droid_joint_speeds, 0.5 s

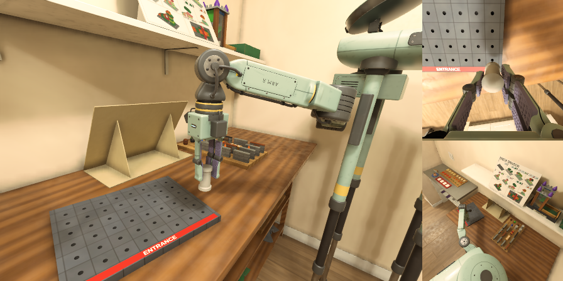R joints -109 102 86 51 83 100 59, 314 657 141, 0 0 -100, -5 -100 0, 31. Torso joints 620. Base. Camera -10 969 355, 68 -68 -28, -69 -72 6

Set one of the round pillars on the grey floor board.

[-0.05, -0.14, 0.06, 0.13, 0.06, -0.14, -0.06, 1.00, 0.000, 0.000, 0.000, 0.000]
